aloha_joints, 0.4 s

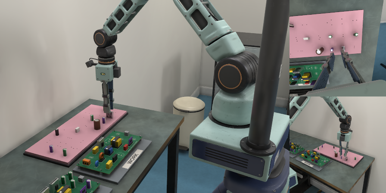R joints 8 38 5 98 -4 44 -20, 545 -38 66, 0 0 -100, 33 -95 0, 27. Torso joints 355. Base. Camera -236 931 630, 49 -78 -39, -85 -53 0
[0.144, 0.669, 0.092, 1.708, -0.078, 0.770, -0.347, 0.20, 0.355, 0.000, 0.000, 0.000]

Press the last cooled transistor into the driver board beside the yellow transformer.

[0.150, 0.711, 0.044, 1.654, -0.043, 0.769, -0.239, 0.20, 0.355, 0.000, 0.000, 0.000]
